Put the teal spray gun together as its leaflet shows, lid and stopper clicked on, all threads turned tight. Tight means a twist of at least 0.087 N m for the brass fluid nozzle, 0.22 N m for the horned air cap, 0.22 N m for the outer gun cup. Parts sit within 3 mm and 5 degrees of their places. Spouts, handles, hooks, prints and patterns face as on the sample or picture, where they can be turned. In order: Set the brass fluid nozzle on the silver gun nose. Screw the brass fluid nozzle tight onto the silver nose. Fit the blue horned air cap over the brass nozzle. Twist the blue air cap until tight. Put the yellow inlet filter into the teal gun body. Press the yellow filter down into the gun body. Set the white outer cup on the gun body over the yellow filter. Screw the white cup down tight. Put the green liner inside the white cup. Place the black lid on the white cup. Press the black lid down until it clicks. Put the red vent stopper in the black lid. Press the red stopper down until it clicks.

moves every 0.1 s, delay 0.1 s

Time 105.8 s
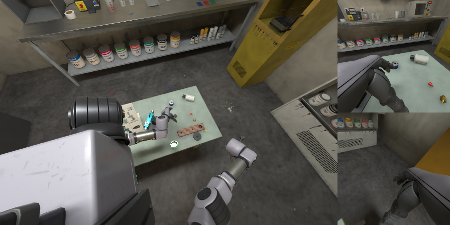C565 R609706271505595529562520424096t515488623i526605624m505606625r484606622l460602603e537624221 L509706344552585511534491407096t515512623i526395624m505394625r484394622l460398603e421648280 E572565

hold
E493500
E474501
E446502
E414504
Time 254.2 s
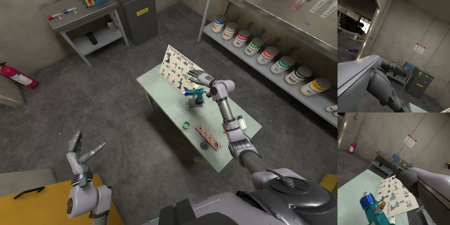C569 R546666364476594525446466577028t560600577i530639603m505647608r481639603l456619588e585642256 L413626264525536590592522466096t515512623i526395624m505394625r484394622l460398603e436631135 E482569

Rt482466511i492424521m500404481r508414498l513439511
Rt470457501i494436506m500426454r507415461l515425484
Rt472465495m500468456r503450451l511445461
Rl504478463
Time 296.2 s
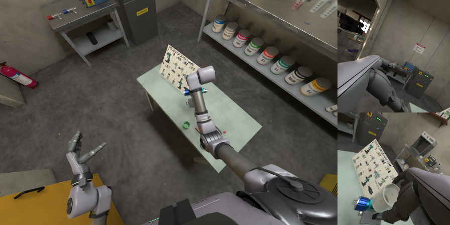C569 R546656364501600501502498600048t515503624i524589626m505543574r489540566l473538559e558640266 L413626264525536590592522466096t515512623i526395624m505394625r484394622l460398603e436631135 E482569

R499499502500448501500
R499499502499449502500
R499500502498448501500
R499500501499448501500
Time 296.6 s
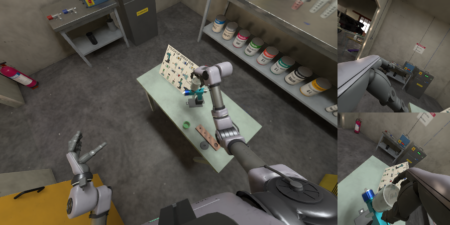C569 R545656365500600501424499565048t515503624i524589626m505543574r489540566l473538559e573634275 L413626264525536590592522466096t515512623i526395624m505394625r484394622l460398603e436631135 E482569

R499499501499449502500
R499499501498449501500
R498498501499450501500
R497498500499458501500
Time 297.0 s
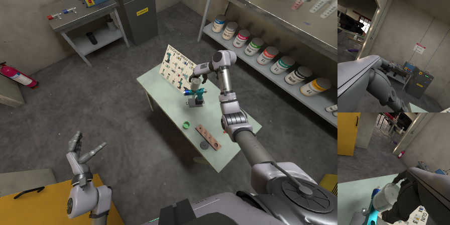C569 R544656365498600500400498494048t515503624i524589626m505543574r489540566l473538559e569618291 L413626265525536590592522466096t515512623i526395624m505394625r484394622l460398603e437631135 E482569

R499499499499469500500
R499500499500483499500
hold
R500500499500499500500
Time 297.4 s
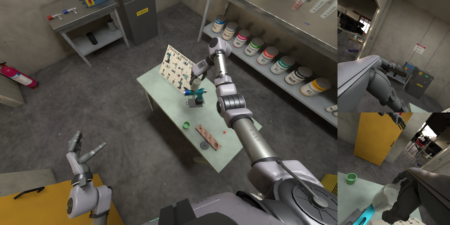C569 R544656365499600499406498465048t515503624i524589626m505543574r489540566l473538559e563608298 L413626264525536590592522466096t515512623i526395624m505394625r484394622l460398603e436631135 E482569

hold
hold
Rt500503500i500498500
Rt500506500i499494500
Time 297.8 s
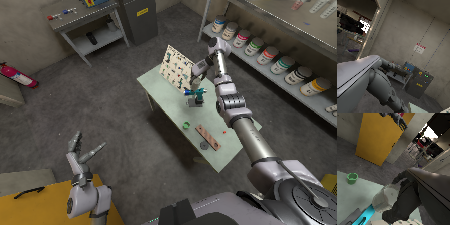C569 R544656365498600499406498465047t515504624i524589625m505543574r489540566l473538559e563608298 L413626264525536590592522466096t515512623i526395624m505394625r484394622l460398603e436631135 E482569

hold
Rt500505500i499495500
Rt500504500i499495500
R501500500500503500500t500504500i499495500
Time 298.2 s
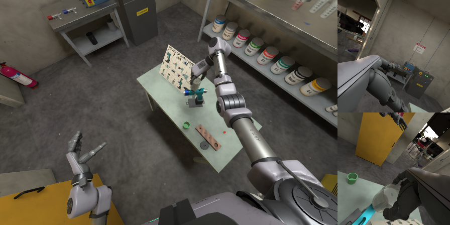C569 R544656365498600499406498465038t515510624i524582626m505543574r489540566l473538559e563608298 L413626264525536590592522466096t515512623i526395624m505394625r484394622l460398603e436631135 E482569

R501500500500512500500t500500501i500499500
R501500501500524500500t501504501i500495500m500500499r500500499l500500499
R502501500500537500500t501509500i499490499m500500497r500500497l500500497
R502501500500546500500i499489499
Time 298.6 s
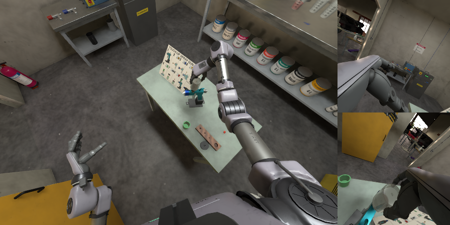C569 R545656365499600500400499508036t515512625i524582626m505543572r489541564l473538557e570619290 L413626264525536590592522466096t515512623i526395624m505394625r484394622l460398603e436631135 E482569

R502501499500551500500m500500497r500500497l500500498
R502501499501552500500t501508499m500500497r500500497l500500498
R502501499501552500500m500500497l500500498
R501501499501552500500m500500497r500500497l500500498
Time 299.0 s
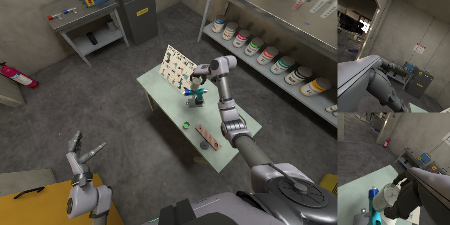C569 R545656365499600501428499569036t514511624i524581626m505543569r489541561l473538555e573634274 L413626264525536590592522466096t515512623i526395624m505394625r484394622l460398603e436631135 E482569

R501501499501552500500m500500497l500501498
R501501498500553500500m500500497r500501497l500501498
R501501498500553499500
R500501499500551499500t502509500m500500497r500501498l500501498
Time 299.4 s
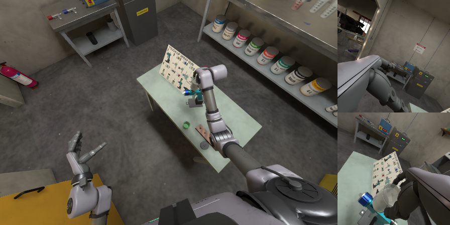C569 R546656364499600502508498600036t514511624i524581626m505544565r488541557l473539553e558641266 L413626264525536590592522466096t515512623i526395624m505394625r484394622l460398603e437631135 E482569

R499501498500551499500
R499501498500552498500
R498501498499553498500m500501499r500501499l500501499
R498501499499552499500
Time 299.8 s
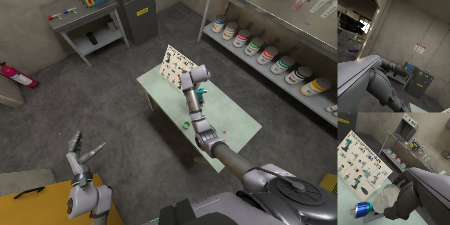C569 R546656363500600502569499572036t514510624i523580626m505544563r488542556l472540551e541636269 L413626264525536590592522466096t515512623i526395624m505394625r484394622l460398603e437631135 E482569

R498501499499551499500
R497500499499549499500
R498500500499542499500
R498500500499531499500
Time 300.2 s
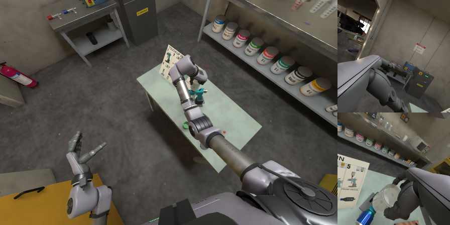C569 R545656363501600501600498510037t513510624i523580625m505544563r488543556l472540551e534623281 L413626264525536590592522466096t515512623i526395624m505394625r484394622l460398603e437631135 E482569

R499500500499518499500
hold
hold
Rt504510499
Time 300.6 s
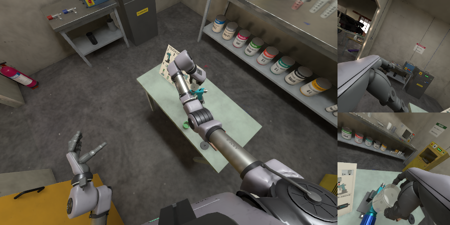C569 R545656363502600500600498494036t513511624i523580626m505544563r488543556l472540551e534619285 L413626264525536590592522466096t515512623i526395624m505394625r484394622l460398603e436631135 E482569

Rt503508500i499494500
Rt501503500i500498500
Rt499500500i500500499
Rt500499500i500501500
Rt500499500
Rt500499500i500501500
R500500500500498500500t500497500i500502500
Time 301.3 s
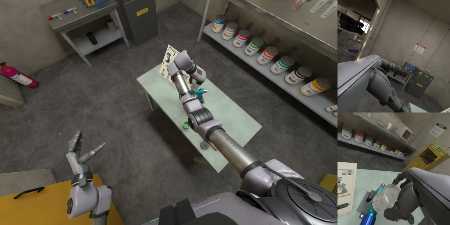C569 R545656363502600500600498494039t513509624i524582626m505544563r488543556l472540551e534619285 L413626264525536590592522466096t515512623i526395624m505394625r484394622l460398603e436631135 E482569

R500500500500488500500t501493500i501507500m500499503r500499503l500499502
R501501500500476500500t502494500m500499507r500499505l501498505
R501501500500464500500t502497500m500499509r500499505l501497506
R502500500500454500500t501500500r500499506l500498505
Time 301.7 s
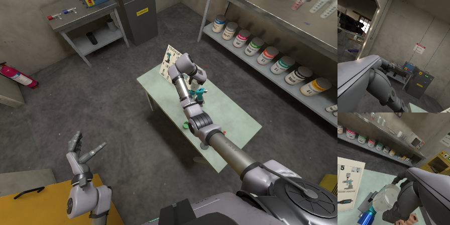C569 R545656363502600500596498528048t514503624i524589626m505543569r488542560l473538555e535627278 L413626264525536590592522466096t515512623i526395624m505394625r484394622l460398603e436631135 E482569

R502500500500450500500m500500504r500499505l500500504
R502500501500449500500m500500503r500499504
R501500502500448500500
R501500502500448500500
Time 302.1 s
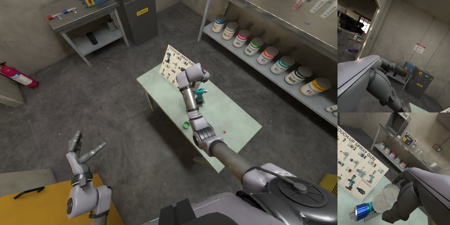C569 R546656364501600501549498587048t515503624i524589626m505543574r489540565l473538559e545638267 L413626264525536590592522466096t515512623i526395624m505394625r484394622l460398603e436631135 E482569

R501500502500448501500
R500500502500449501500
R500500502500448501500
R499500502499448501500
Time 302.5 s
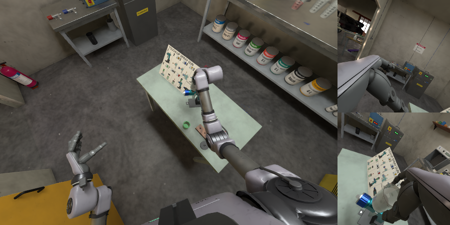C569 R546657364501600502473498596048t515503624i524589626m505543574r489540566l473538559e563640267 L413626264525536590592522466096t515512623i526395624m505394625r484394622l460398603e436631135 E482569

R499499502499448501500
R499499502499448501500
R499500501499448501500
R499500501499448501500
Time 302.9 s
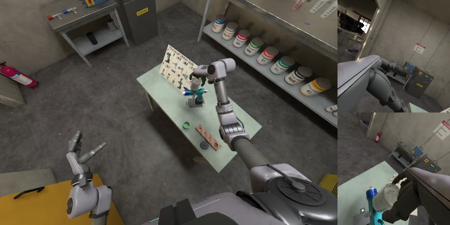C569 R545657365500600501409499541048t515503624i524589626m505543574r489540566l473538559e574631278 L413626264525536590592522466096t515512623i526395624m505394625r484394622l460398603e436631135 E482569

R499500500498449501500
R499499500498451501500
R498498500499458501500
R498499500500469500500
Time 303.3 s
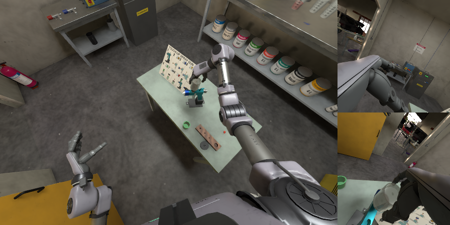C569 R545656365498600499402498481048t515503624i524589626m505543574r489540566l473538559e567614294 L413626265525535590592522466096t515512623i526395624m505394625r484394622l460398603e437631135 E482569

R499500499500482500500
hold
hold
hold
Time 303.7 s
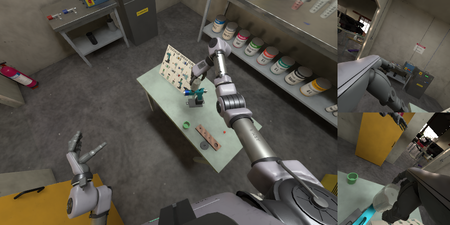C569 R544656365498600499406498465048t515503624i524589626m505543574r489540566l473538559e563608298 L413626264525536590592522466096t515512623i526395624m505394625r484394622l460398603e436631135 E482569

Rt501501500i500498500
R500500500t500505500i499495500
hold
Rt500504500i499495500
Rt500504500i499495500
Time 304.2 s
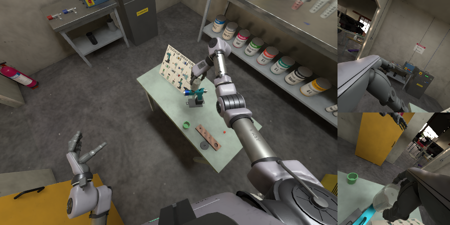C569 R544656365499600499406498465041t515508624i524584626m505543574r489540566l473538559e563608298 L413626264525536590592522466096t515512623i526395624m505394625r484394622l460398603e436631135 E482569

R500500500500502500500i499495500
R500500500500512500500t500503500i500501500
R501500500500524500500t500499500i500499500
R502500500500537500500t501503500i500494500m500500499
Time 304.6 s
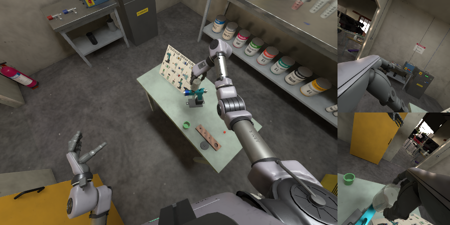C569 R544656365499600500400499490038t515509624i524583626m505543574r489540566l473538559e567615293 L413626264525536590592522466096t515512623i526395624m505394625r484394622l460398603e436631135 E482569

R502500500500547500500t501508500i499489499m500500497r500500497l500500497
R501501499500551500500t501509500i499489499
R501501499501551500500t501509500i499489499m500500497r500500497
R501501499501552500500m500500497r500500497l500500498
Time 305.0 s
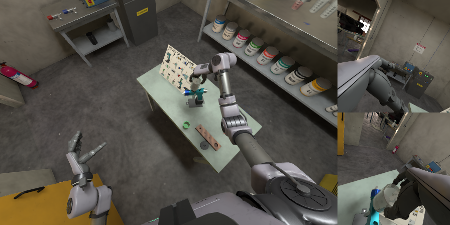C569 R545656365499600500416499554036t514511625i524581626m505543571r489540563l473538556e574631277 L413626264525536590592522466096t515512623i526395624m505394625r484394622l460398603e436631135 E482569

R501501499501552501500t502510499m500500497l500500498
R501501498501553500500m500500497r500500497l500500498
R500501498500552500500m500500497r500501497l500501498
R499501499500551499500
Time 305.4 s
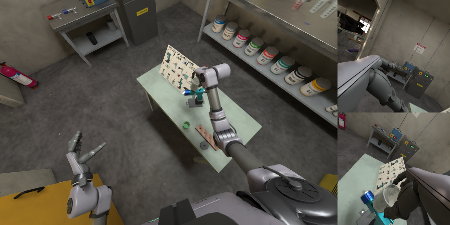C569 R545656364499600502488498599036t514511624i524581626m505543567r488541558l473539554e562640266 L413626264525536590592522466096t515512623i526395624m505394625r484394622l460398603e436631135 E482569

R499501499500553499500t502509500m500500497r500501498l500501498
R498501499500553499500
R498501499500552499500m500501498r500501498l500501498
R498501499499551498500
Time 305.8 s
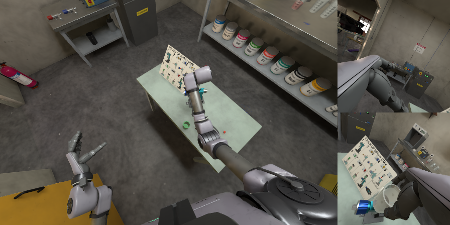C569 R545657364500600502562498578036t513511624i523580626m505544564r488542556l472540551e544638267 L413626264525536590592522466096t515512623i526395624m505394625r484394622l460398603e437631135 E482569

R497501499499552498500
R497501500499552499500t503510500m500501499r500501500
R497501500500550499500
R497500500499541499500
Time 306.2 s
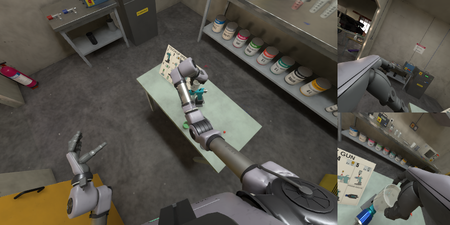C569 R545657363502600502599498515036t513511624i524581626m505545563r488543556l472540551e535626279 L413626264525536590592522466096t515512623i526395624m505394625r484394622l460398603e437631135 E482569

R498500500499530499500t505510500
R499500500499516499500
R499500500499506500500
hold
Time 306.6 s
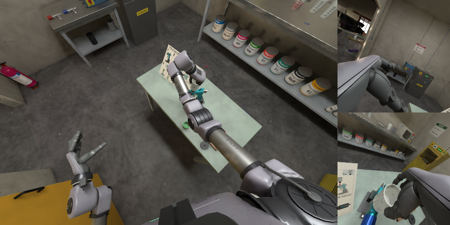C569 R545657363502600501600498493036t514511625i524581626m505545563r488543556l472540551e533619285 L413626264525536590592522466096t515512623i526395624m505394625r484394622l460398603e436631135 E482569

hold
Rt503507499i499492499
Rt501502500i500497500
Rt500499500i500501500
hold
Rt500499500i500501500
R499500500500498500500
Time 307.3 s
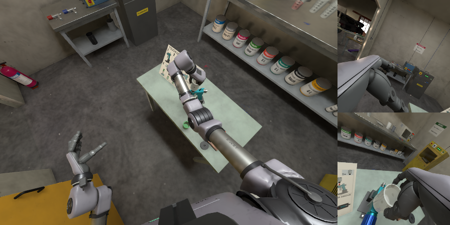C569 R545657363502600500600498493039t514510624i524583626m505545563r488543556l472540551e533618285 L413626264525536590592522466096t515512623i526395624m505394625r484394622l460398603e436631135 E482569

R500500500500488500500t500497500i500503500
R500500500499475500500t501494500i501507500m500499503r500499503l500499502
R501501500499463500500m500500506r500499505l500498505
R502501500500454500500m500500506r500499505l501498506
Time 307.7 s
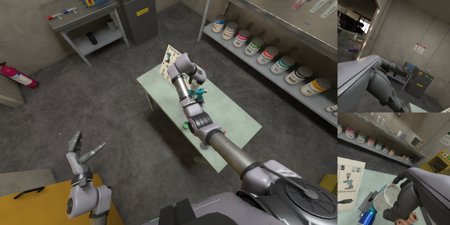C569 R544657363501600500596499528047t514505625i524589626m505544566r488542559l473539553e535627278 L413626264525536590592522466096t515512623i526395624m505394625r484394622l460398603e436631135 E482569

R502500500501450500500i500501500m500500506r500499505l500499505
R502499500501448500500m500499505r500499504l500500503
R502500501500448500500i500499500m500499504r500499504l500500502
R501500501500448500500
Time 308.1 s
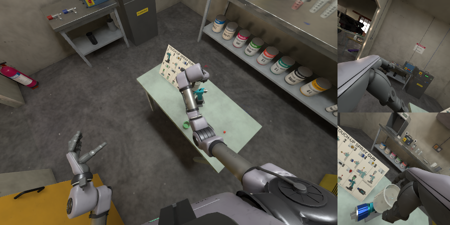C569 R545657364501600501550498587048t515504624i524590626m505544573r489541565l473538558e544638266 L413626264525536590592522466096t515512623i526395624m505394625r484394622l460398603e436631135 E482569

R501500502500448500500
R500500502500449500500
R500500502500448501500
R500499502499447501500
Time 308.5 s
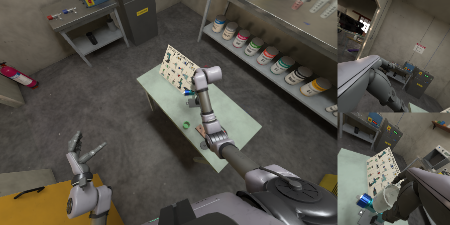C569 R545657364501600502474498597047t515504624i524589626m505543574r489541566l473538559e562640267 L413626264525536590591522466096t515512623i526395624m505394625r484394622l460398603e436631135 E482569

R500499502499448501500
R499500502499449501500
R499500501498448501500
R499499501498449501500
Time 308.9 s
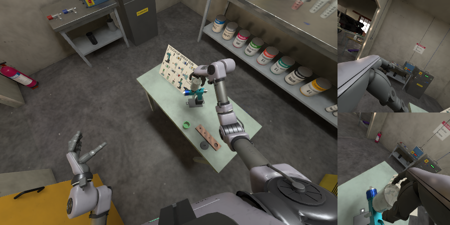C569 R545657365500600501413500550047t515504624i524589626m505543574r489541566l473538559e574631278 L413626264525536590592522466096t515512623i526395624m505394625r484394622l460398603e436631135 E482569

R498499501499448501500
R498499501499450501500
R498498500499458501500
R499499500499469500500
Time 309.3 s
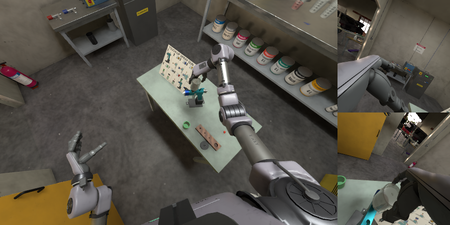C569 R544656365498600500402498480047t515504624i524589626m505543574r489541566l473538559e566614294 L413626265525535590592522466096t515512623i526395624m505394625r484394622l460398603e437631135 E482569

R500500499500483500500
R499499499500495500500
hold
hold
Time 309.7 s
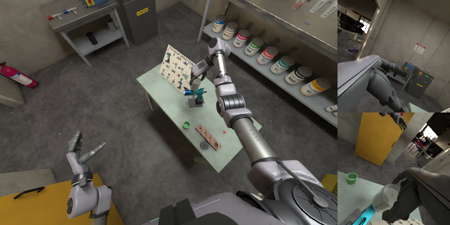C569 R544656365498600499406498465047t515504624i524589626m505543574r489541566l473538559e563608298 L413626264525536590592522466096t515512623i526395624m505394625r484394622l460398603e436631135 E482569

Rt500501500i500499500
Rt500504500i499496500
hold
Rt500504500i499496500
Rt500503500i499496500
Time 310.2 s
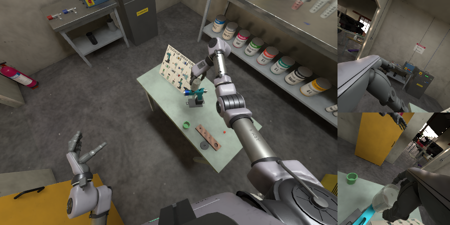C569 R544656365498600499406498466042t515507624i524585626m505543574r489541566l473538559e563608297 L413626264525536590592522466096t515512623i526395624m505394625r484394622l460398603e436631135 E482569

R500500500500502500500t500503500i499496500
R501500501500512500500t500503500i499496500
R501500501500524500500i499495500
R502501500500537500500t501499500i500498500
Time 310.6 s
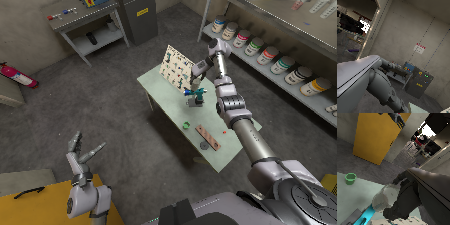C569 R544656365499600499402499478038t515510624i524582626m505543574r489541566l473538559e567615293 L413626264525536590592522466096t515512623i526395624m505394625r484394622l460398603e436631135 E482569

R502501500500546500500t501503500i500494499m500500499r500500499
R502501499500550500500t501509500i499491499m500500497r500500497l500500497
R502501499501552500500i499491499
R501500499501552500500t501510499i499489499m500500497r500500497
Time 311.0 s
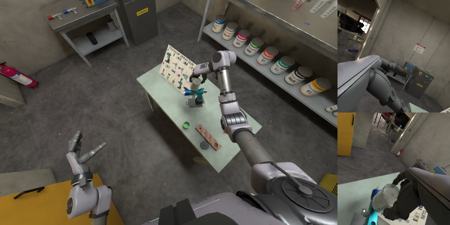C569 R545656365499600500411499545036t514510625i524580626m505543572r489541564l473538557e574631277 L413626264525536590592522466096t515512623i526395624m505394625r484394622l460398603e436631135 E482569

R501500499501553500500m500500497r500500497l500500498
R501501499501552500500m500500497l500500498
R501501499501552500500m500500497r500500497l500500498
R500500499500552499500
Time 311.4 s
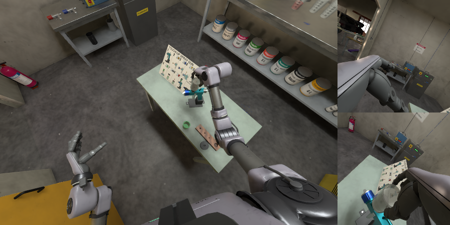C569 R546656365499600502479498598036t514510624i523579626m505544568r489541560l473538554e562640267 L413626264525536590592522466096t515512623i526395624m505394625r484394622l460398603e436631135 E482569

R499500499500552499500t503510500m500500497r500501497l500501498
R499500499500553499500
R499500499500553499500i499491499m500500497r500501498l500501498
R498501499500552499500
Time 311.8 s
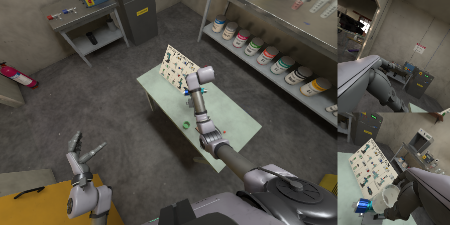C569 R546657364500600502555498584037t514509624i523579626m505544564r488542557l473539552e544638267 L413626264525536590592522466096t515512623i526395624m505394625r484394622l460398603e437631135 E482569

R497501499499552499500
R497500500499552499500m500501499r500501499l500501499
R497500500499550499500
R497500500499541499500
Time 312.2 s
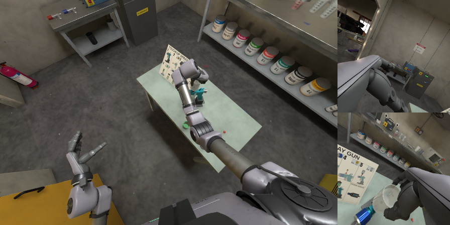C569 R545657363501600501598498522037t513510624i523579626m505544563r488543556l472540551e535626279 L413626264525536590592522466096t515512623i526395624m505394625r484394622l460398603e437631135 E482569

R498500501499531499500t505511500l500501500
R498500501499517499500
R499499501
hold
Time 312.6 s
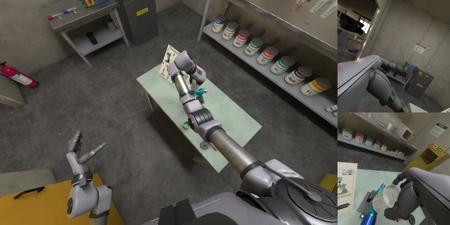C569 R545657363503600500600497492036t513510624i523580626m505545563r488543556l472540551e533618285 L413626264525536590592522466096t515512623i526395624m505394625r484394622l460398603e436631135 E482569

R500500501500500500500
hold
hold
Rt504508500i499492499
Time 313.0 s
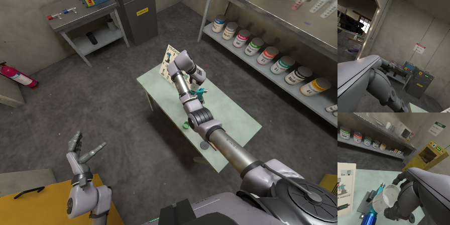C569 R545657363502600501600498492039t512509624i524581626m505545563r488543556l472541551e534619285 L413626264525536590592522466096t515512623i526395624m505394625r484394622l460398603e436631135 E482569

Rt502503500i500497500
Rt500499500i500501500
hold
R499500501t500499500i500501500
R499500501499498500500i500501500
R500500501499488500500t501497500i500503500
R501500500500475500500t501494500i501508500m500499503r500499503l500499502
R501501499500463500500t502495500m500499507r500499505l501498505
